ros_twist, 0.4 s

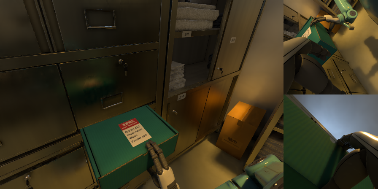R 359 -244 209, 99 -1 12, -12 1 99, 96, tips 15 -11 122, 21 112 119, 4 104 126. L 319 118 304, 17 1 -99, -2 100 1, 96, tips 16 12 123, 21 -106 124, 4 -107 125. Base. Head -34 29. Camera 116 -53 621, 72 -50 -48, -57 -82 0

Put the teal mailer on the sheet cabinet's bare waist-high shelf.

right_twist: {linear: {x: 0.000, y: 0.000, z: 0.000}, angular: {x: 0.00, y: 0.00, z: 0.00}}
right_gripper: {position: 0.089}
right_thumb: {thumb_x: 0.000, thumb_y: 0.000, thumb_z: 0.000}
right_index: {index_x: 0.000, index_y: 0.000, index_z: 0.000}
right_middle: {middle_x: 0.000, middle_y: 0.000, middle_z: 0.000}
left_twist: {linear: {x: 0.000, y: 0.000, z: 0.000}, angular: {x: 0.00, y: 0.00, z: 0.00}}
left_gripper: {position: 0.096}
left_thumb: {thumb_x: 0.000, thumb_y: 0.000, thumb_z: 0.000}
left_index: {index_x: 0.000, index_y: 0.000, index_z: 0.000}
left_middle: {middle_x: 0.000, middle_y: 0.000, middle_z: 0.000}
cmd_vel: {linear: {x: -0.002, y: -0.133}, angular: {z: -0.004}}
head: {pan: 0.00, tilt: 0.00}
